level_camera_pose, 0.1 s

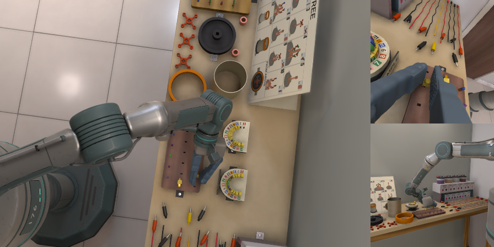R 45 1253 -4, -19 59 -78, -98 -15 13, 11. Base. Camera 1301, 1 99 13, 100 -1 0
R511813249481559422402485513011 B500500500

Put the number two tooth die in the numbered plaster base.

R512808249489559420401485502009
